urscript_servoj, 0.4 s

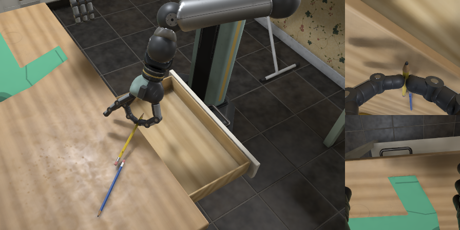R joints 137 -15 -133 55 -78 68 58, 577 36 1033, 0 0 -100, 0 100 0, 126, tips 0 -75 145, 23 74 147, 0 74 147, -23 74 147. L joints -33 124 31 103 -63 4 70, 595 462 903, 40 15 -90, -52 85 -8, 0, tips 0 13 129, 23 -88 140, 0 -5 132, -23 -86 141. Torso joints 549. Camera 936 1043 1709, -42 -52 -75, -83 55 8
servoj([2.3934, -0.2564, -2.3194, 0.9588, -1.3529, 1.1794, 1.0175]) # right
rq_move(0) # right
set_thumb([0.000, -0.075, 0.145]) # right
set_index([0.023, 0.074, 0.147]) # right
set_middle([0.000, 0.074, 0.147]) # right
set_ring([-0.023, 0.074, 0.147]) # right
servoj([-0.5678, 2.1681, 0.5435, 1.7898, -1.0948, 0.0784, 1.2229]) # left
rq_move(254) # left
set_thumb([0.000, 0.013, 0.129]) # left
set_index([0.023, -0.088, 0.140]) # left
set_middle([0.000, -0.005, 0.132]) # left
set_ring([-0.023, -0.086, 0.141]) # left
set_torso([0.549])

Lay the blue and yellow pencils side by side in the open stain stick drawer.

servoj([2.3955, -0.2576, -2.3235, 0.9569, -1.3525, 1.1836, 1.0153]) # right
servoj([-0.4151, 2.2355, 0.4323, 2.0377, -1.2304, 0.0717, 1.7979]) # left
rq_move(255) # left
set_thumb([0.000, 0.009, 0.126]) # left
set_index([0.023, -0.092, 0.139]) # left
set_middle([0.000, 0.001, 0.128]) # left
set_ring([-0.023, -0.082, 0.143]) # left
set_torso([0.548])
